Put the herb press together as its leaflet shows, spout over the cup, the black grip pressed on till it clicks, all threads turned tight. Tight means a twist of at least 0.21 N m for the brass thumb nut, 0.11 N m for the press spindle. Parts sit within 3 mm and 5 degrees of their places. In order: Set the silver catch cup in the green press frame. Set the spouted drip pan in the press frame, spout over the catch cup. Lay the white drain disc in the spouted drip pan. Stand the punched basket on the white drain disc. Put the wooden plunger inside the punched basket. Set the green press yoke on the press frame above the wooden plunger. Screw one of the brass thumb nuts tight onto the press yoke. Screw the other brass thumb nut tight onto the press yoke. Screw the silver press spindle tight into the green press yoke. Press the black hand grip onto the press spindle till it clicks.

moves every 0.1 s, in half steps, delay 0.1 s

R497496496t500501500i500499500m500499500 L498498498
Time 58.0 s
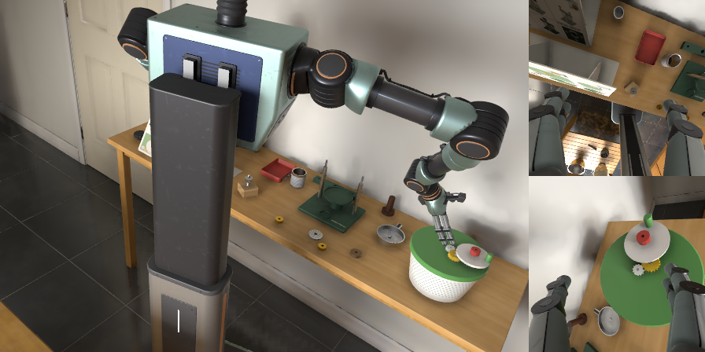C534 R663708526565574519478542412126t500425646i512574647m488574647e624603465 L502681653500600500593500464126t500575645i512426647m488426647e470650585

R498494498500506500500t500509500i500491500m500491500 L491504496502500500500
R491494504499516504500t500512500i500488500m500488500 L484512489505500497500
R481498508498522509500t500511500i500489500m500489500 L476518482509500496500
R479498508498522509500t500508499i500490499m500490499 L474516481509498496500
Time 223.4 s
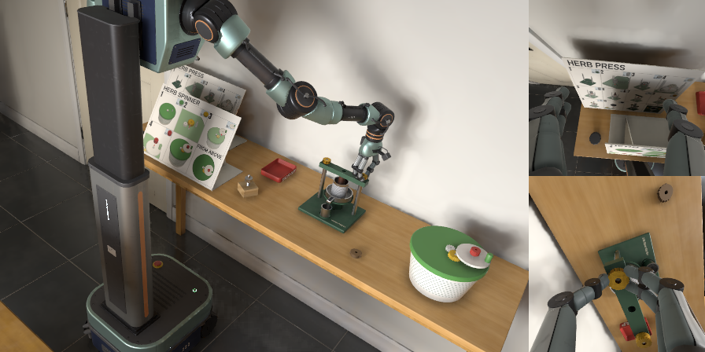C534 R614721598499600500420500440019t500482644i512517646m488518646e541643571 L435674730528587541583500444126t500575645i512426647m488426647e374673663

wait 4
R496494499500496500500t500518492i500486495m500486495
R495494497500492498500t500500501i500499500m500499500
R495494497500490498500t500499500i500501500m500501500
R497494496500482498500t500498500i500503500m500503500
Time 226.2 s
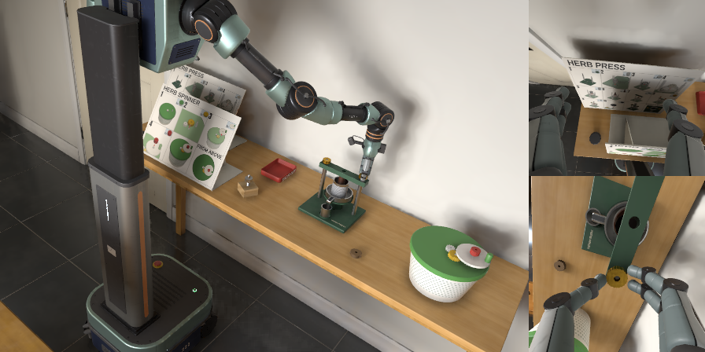C534 R614720598500600500518500598028t500477645i512522646m488523646e541643570 L435673730528587541583500444126t500575645i512426647m488426647e374673663

R498498498500384500500
R498496500500384500500
R496496501500386500500t500499500
R496498499500384500500
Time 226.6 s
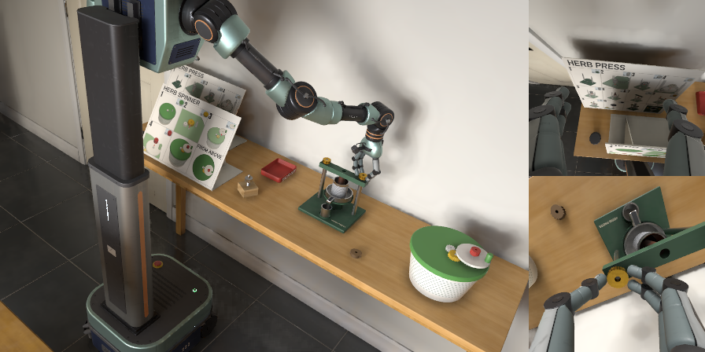C534 R614720598500600500439500579028t500478645i512522646m488523646e541644570 L435673730528587541583500444126t500575645i512426647m488426647e374673663

R496498499500382500500
R496496501500386498500m500501500
R498496500500386498500t500499500i500501500
R498496498500418500500t500498500i500502500
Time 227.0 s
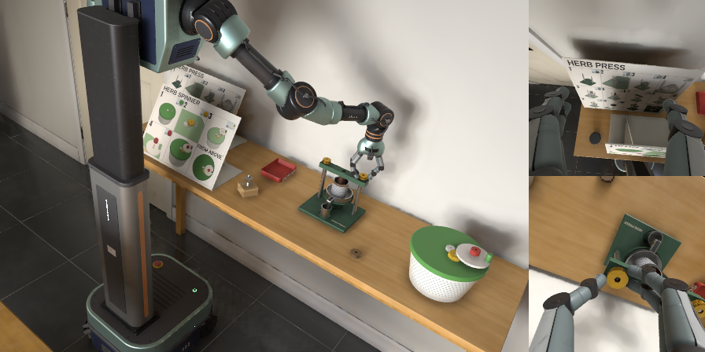C534 R613720598500600500400500507029t500477645i512522646m488523646e541644570 L435673730528587541583500444126t500575645i512426647m488426647e374673663

R498498498500460500500m500501500
hold
hold
R496496501500506500500t500500501i500499500m500499500
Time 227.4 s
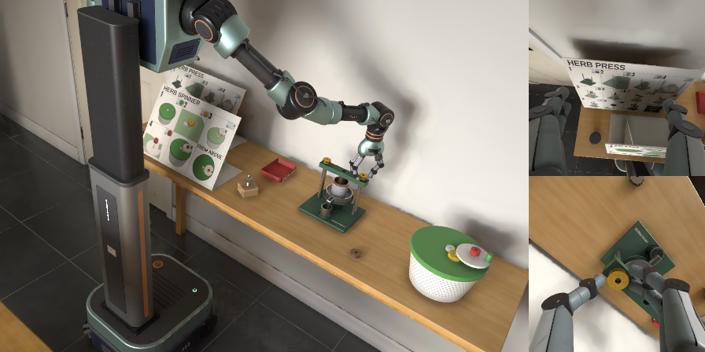C534 R614720598500600500402500479032t500475645i512524646m488524646e541644570 L435673730528587541583500444126t500575645i512426647m488426647e374673663

R496496501500508500500t500503501i500496500m500495500
R496496501500510500500
R496496499500510500500t500505500i500496500m500495500
R496496501500510500500t500506500i500496500m500495500
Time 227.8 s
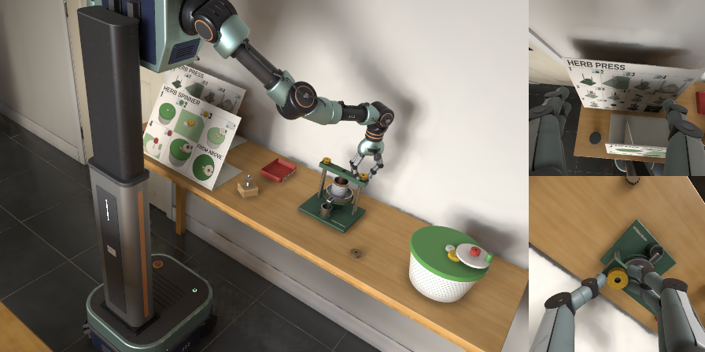C534 R613720598500600500401500485026t500477646i512521646m488520646e541644570 L435673730528587541583500444126t500575645i512426647m488426647e374673663

R498498498500516500500i500496500m500495500
R498498498500552500500t500500499i500496500m500500499
R496498499500592498500t500508497i500495499m500494498
R496498499500610498500t500522490i500485494m500483493
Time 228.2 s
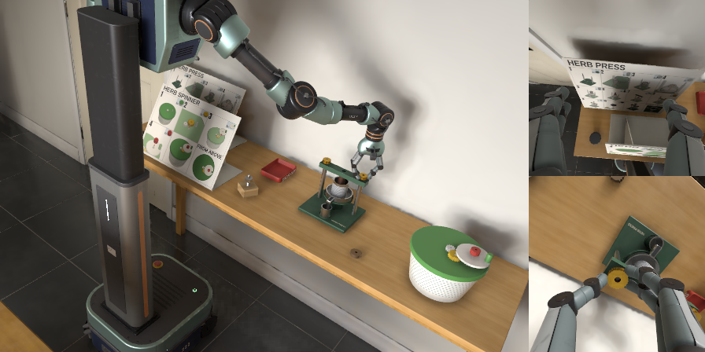C534 R613720598500600500400500504023t500479646i512519647m488519647e541643571 L435673730528587541583500444126t500575645i512426647m488426647e374673663

R498498500500614500500t500531484i500479490m500477490
R498496500500614500500t500527487i500482492m500480492
R496496501500614500500m500480492
R496496501500614500500i500482493
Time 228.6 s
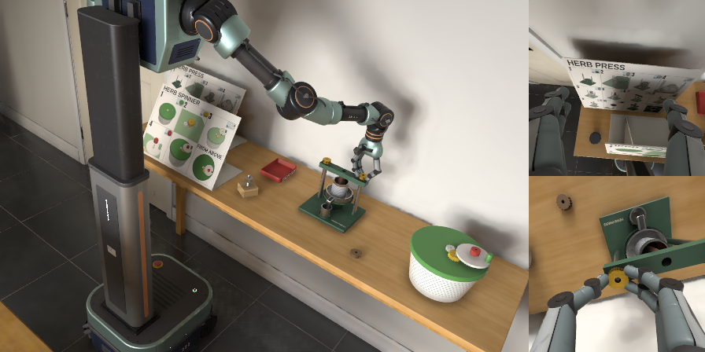C534 R613720598500600500434500575019t500481645i512517646m488517646e541644570 L435673730528587541583500444126t500575645i512426647m488426647e374673663

R498496500500614500500
R498496500500614498500
R498496502500614498500t500527487i500480492m500479492
R498496502500618500500t500532483i500476490m500475489
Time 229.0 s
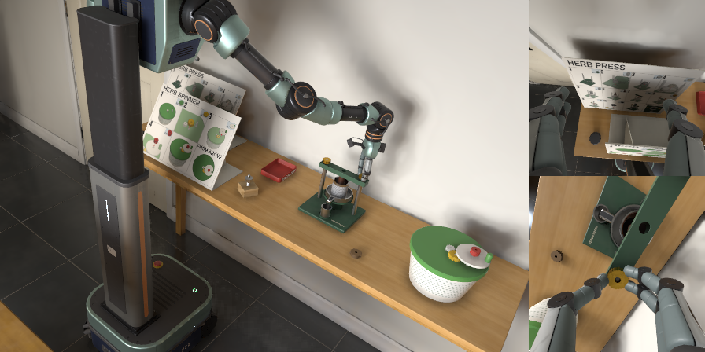C534 R613720598500600499522501597019t500481645i512517646m488517646e541644570 L435673730528587541583500444126t500575645i512426647m488426647e374673663

R498496502500614500500t500535480i500474488m500472487
R500496502500614498500
R500496502500614498500m500473487
R500496500500616500500
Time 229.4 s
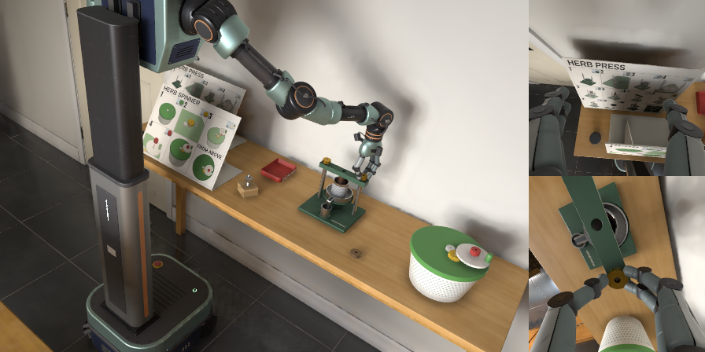C534 R613720598500600499587501549019t500481645i512517646m488517646e541644571 L435673730528587541583500444126t500575645i512426647m488426647e374673663

R500496500500614500500
R500496500500614498500
R500496500500614498500
R500496500500616500500
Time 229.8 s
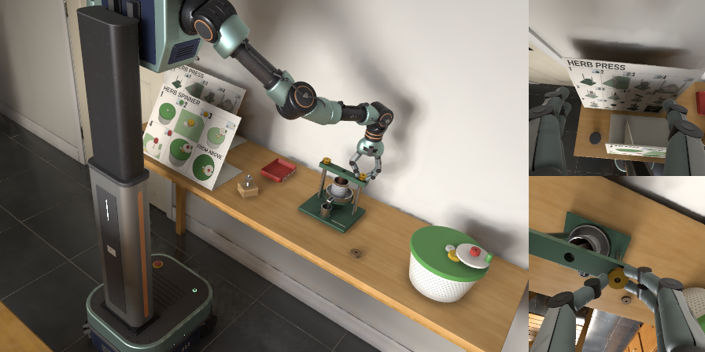C534 R613720598500600499595500468019t500481645i512517646m488517646e541644571 L435673730528587541583500444126t500575645i512426647m488426647e374673663

R500496500500614500500
R500496500500616500500
R500496498500614498500
R500496498500616498500
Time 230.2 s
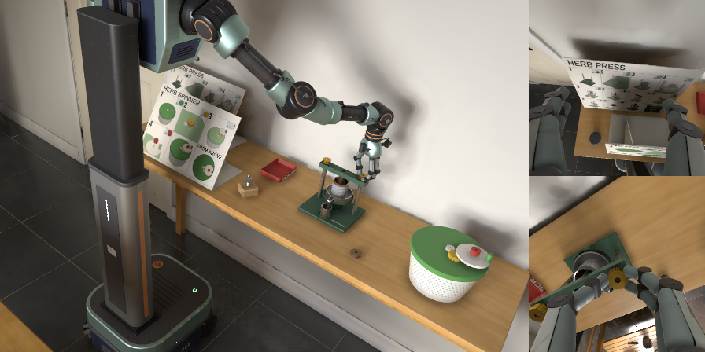C534 R613721598499600500539500408019t500481645i512517646m488517646e541644571 L435673730528587541583500444126t500575645i512426647m488426647e374673663

R500496498500614500500
R500496498500614500500
R500496498500616500500
R498496498500614500500
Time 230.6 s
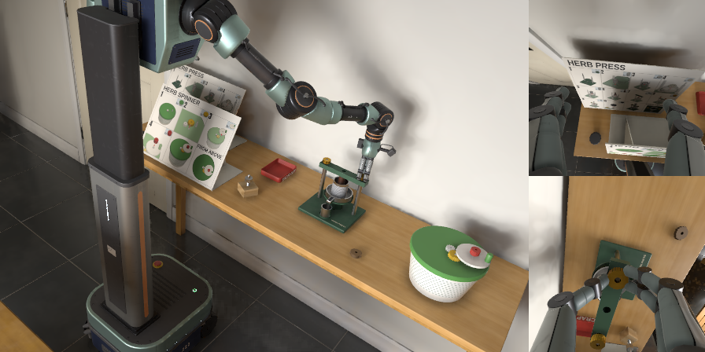C534 R613721598499600500458500409019t500481645i512517646m488517646e541644571 L435673730528587541583500444126t500575645i512426647m488426647e374673663

R498496498500580500500
R498496498500536498500
hold
R498496498500500500500
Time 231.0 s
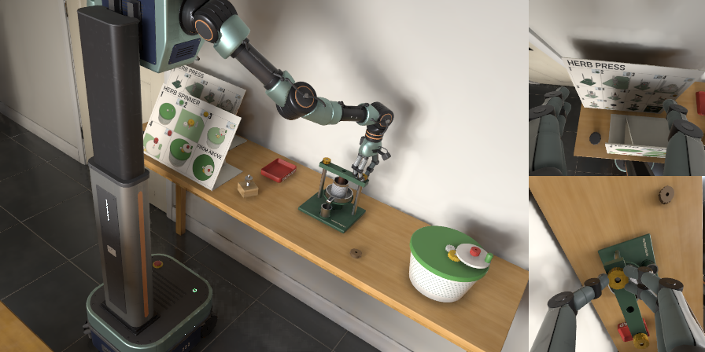C534 R613721598500600500421500439019t500481645i512517646m488517646e541644570 L435673730528587541583500444126t500575645i512426647m488426647e374673663

hold
hold
R498496498500496500500t500532483i500476489m500475489
R498496498500492500500t500515494i500489496m500488496
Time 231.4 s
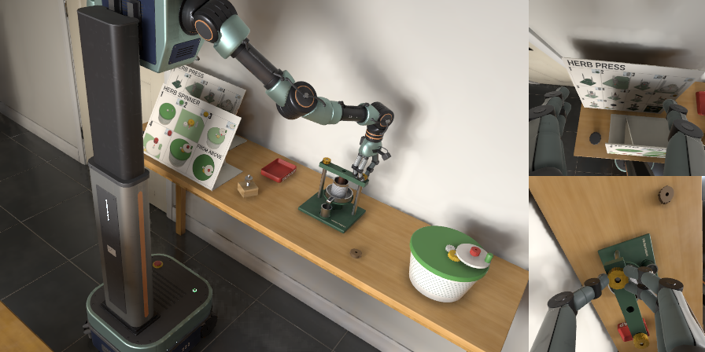C534 R613721598500600500421500438019t500481645i512517646m488517646e541644571 L435673730528587541583500444126t500575645i512426647m488426647e374673663

R498496498500490498500t500499500i500501500m500501500
R498496498500484498500t500498500i500502500m500502500
R498496498500448500500t500497500i500502500m500502500
R498498498500408500500t500497500i500503500m500503500
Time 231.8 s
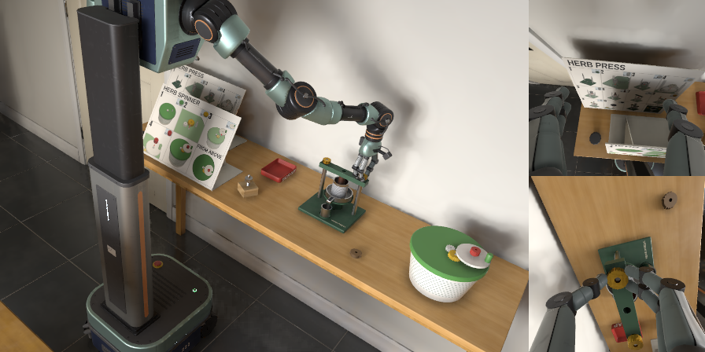C534 R613720598500600500429500429024t500478645i512519646m488519646e541644570 L435673730528587541583500444126t500575645i512426647m488426647e374673663

R496498501502390500500t500497500i500503500
R496498501502384500500m500502500
R496496499500386500500t500499500i500502500m500502500
R496496499500382500500i500502500m500502500
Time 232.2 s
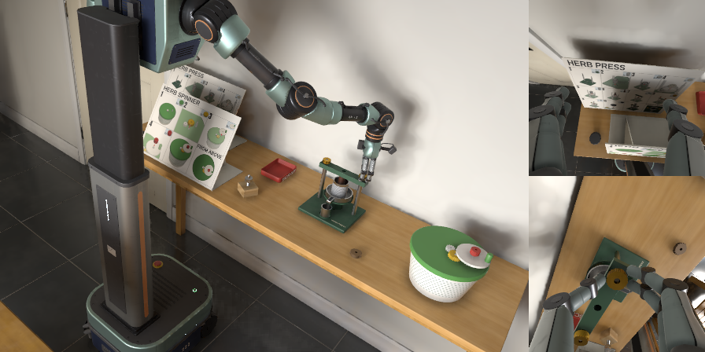C534 R613720598500600500490500400029t500476645i512522646m488522647e541644570 L435673730528587541583500444126t500575645i512426647m488426647e374673663

R496496501500384500500m500502500
R498498500500384500500t500499500i500502500
R498498500500386500500
R498496498500386500500
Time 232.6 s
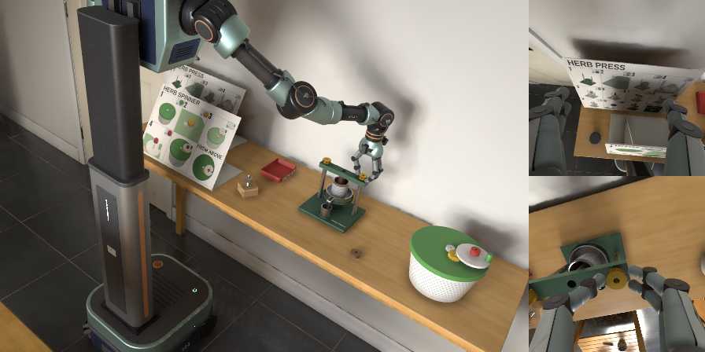C534 R613720598499600500575500434032t500475645i512524646m488524647e541644571 L435673730528587541583500444126t500575645i512426647m488426647e374673663

R496496499500384500500
R496496499502382498500
R496498499502384500500
R498498498500384500500
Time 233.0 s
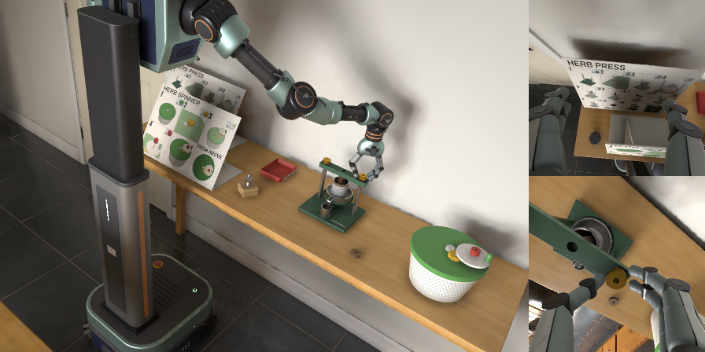C534 R613720598500600500599500513033t500474645i512524646m488524647e541644570 L435673730528587541583500444126t500575645i512426647m488426647e374673663

R498498500500384500500
R498496500500384500500
R496496501500386500500
R496496499500386498500
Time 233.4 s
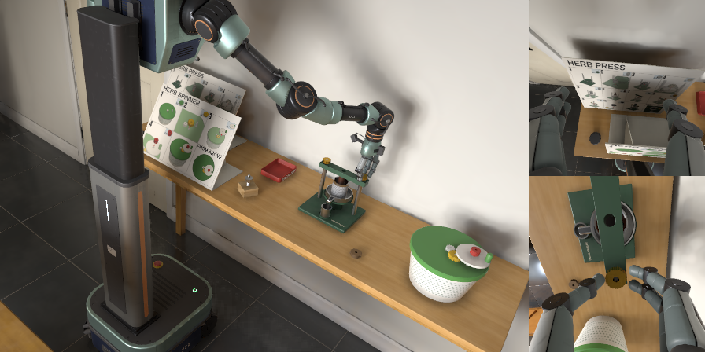C534 R613720598500600500557500582033t500474645i512524646m488524647e541644571 L435673730528587541583500444126t500575645i512426647m488426647e374673663

R496496499500382498500
R498496498500384500500
R498498498500386500500
R496498501500384500500
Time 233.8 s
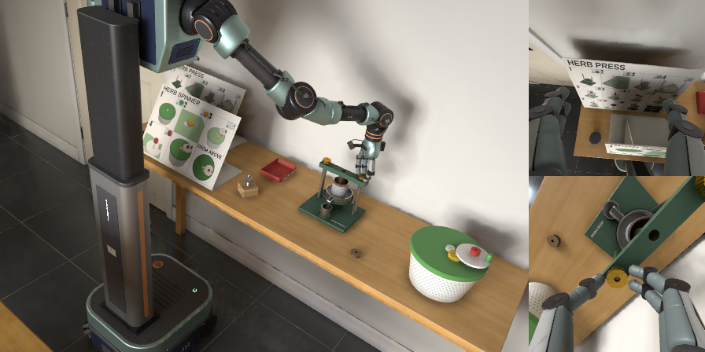C534 R613720598500600500477500597033t500474645i512524646m488524647e541644570 L435673730528587541583500444126t500575645i512426647m488426647e374673663

R496498501500384500500
R496496501500382500500
R498496498500384500500
R498496498500384500500
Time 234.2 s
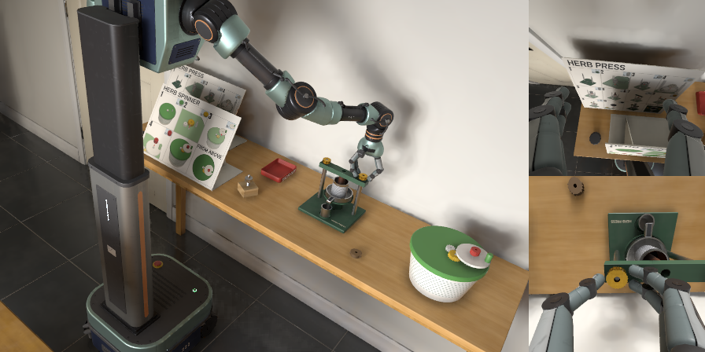C534 R613720598500600500412500548033t500474645i512524646m488524647e541644570 L435673730528587541583500444126t500575645i512426647m488426647e374673663

R498498498500384500500
R496498501500420500500
R496496501500462500500
hold
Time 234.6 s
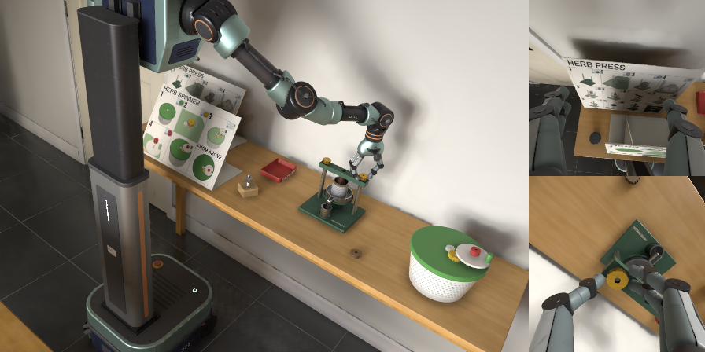C534 R613721598500600500402500482033t500474645i512524646m488524647e541644571 L435673730528587541583500444126t500575645i512426647m488426647e374673663

R498496498
Rt500501500i500499500m500498500
R498498498502504498500t500505500i500496500m500495500
R498498498502506498500
R498498498500510500500t500505500i500496500m500495500
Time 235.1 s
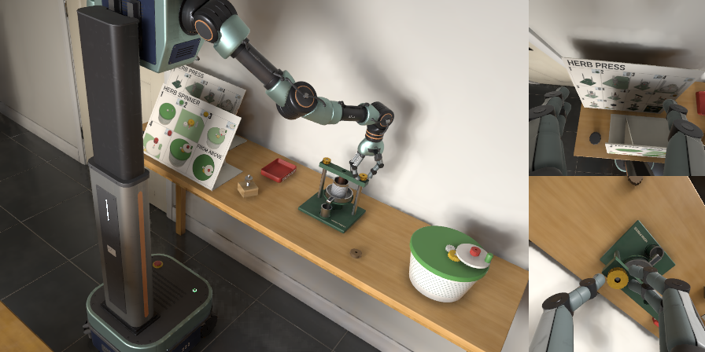C534 R613720598500600500402500481031t500475645i512524646m488523647e541644570 L435673730528587541583500444126t500575645i512426647m488426647e374673663

R498498498500510500500t500505500i500496500m500495500
R498498498500510500500t500499500i500496500m500499500
R498498498500510500500t500499500i500496501
R498498498500540500500t500510496i500494498m500491497
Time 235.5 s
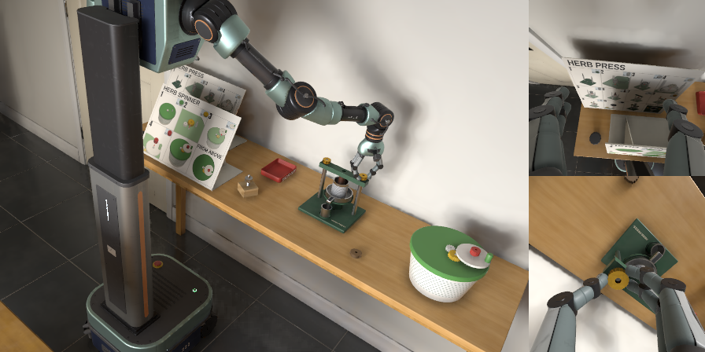C534 R614721598500600500401500488023t500479646i512520646m488520647e541644570 L435673730528587541583500444126t500575645i512426647m488426647e374673663

R498498500500580498500t500525489i500485494m500480492
R498496500500606498500t500528487i500483492m500477491
R498496500500616500500i500483493m500477491
R498496502500618500500t500529485i500479491m500472488
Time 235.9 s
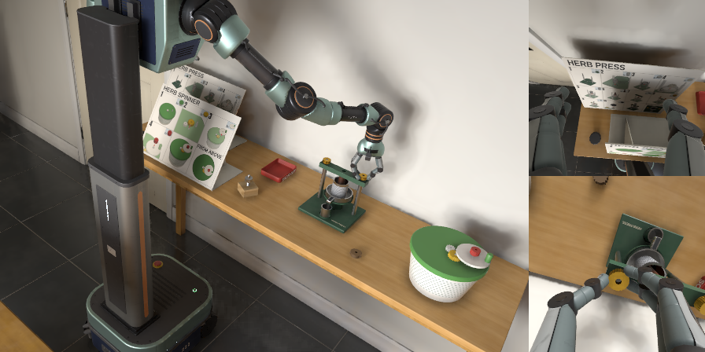C534 R613721597501600500407501536020t500482645i512517646m488520647e540644570 L435673730528587541583500444126t500575645i512426647m488426647e374673663

R498496502500620500500t500532482i500476489m500470486
R500496502500618500500t500533480i500475488m500469485
R500496502500622498500
R503496504500622498500
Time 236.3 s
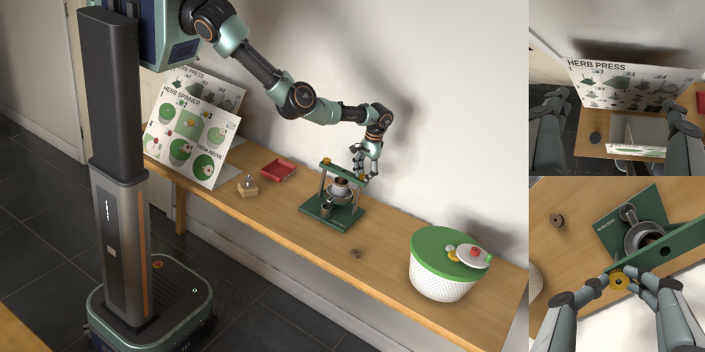C534 R613721597500600499466500594019t500482644i512517646m488519647e541644571 L434673730528587541583500444126t500575645i512426647m488426647e374673663

R502496502500620498500t500533481
R504494501500622498500
R504496501500620498500
R506496499500620500500
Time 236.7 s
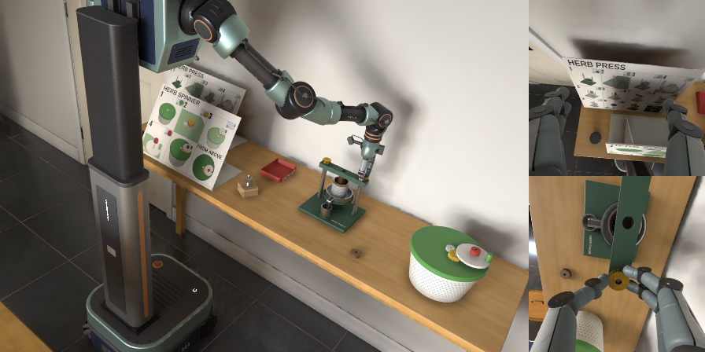C534 R612721598499600499552501585018t500482644i512516645m488519646e541644571 L434673730528587541583500444126t500575645i512426647m488426647e374673663

R506494499500622500500
R505496497500620498500
R505496497500622498500
R505494495500620498500
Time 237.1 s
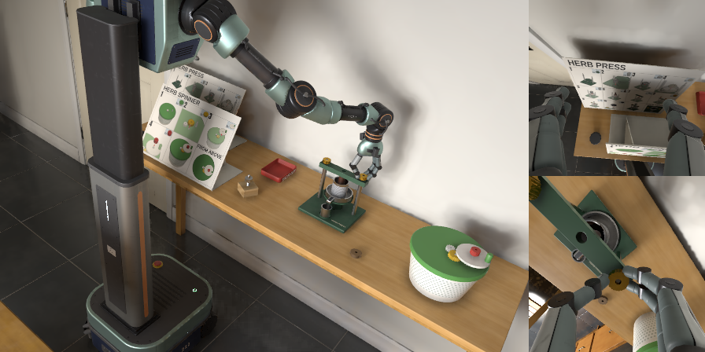C534 R613721598499600500599501515018t500482644i512516645m488519646e541644572 L434674730528587541583500444126t500575645i512426647m488426647e374673663

R503496495500616500500
R503496493500616500500
R503496493500618500500
R501496494498616500500
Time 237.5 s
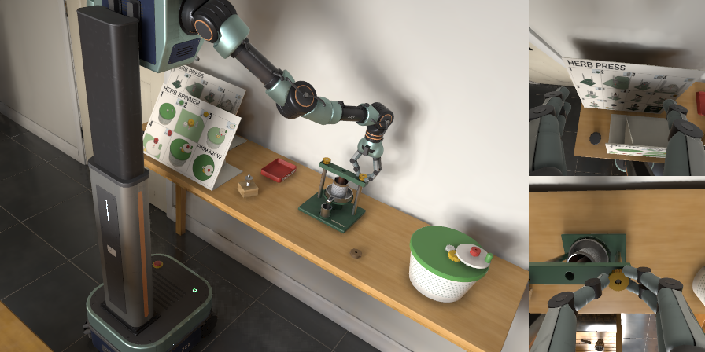C534 R613721598499600501576501436018t500482644i512516645m488519646e541644571 L434674730528587541583500444126t500575645i512426647m488426647e374673663

R501496494498616500500
R499496494500616500500
R499496494500614498500
R497496495500616500500
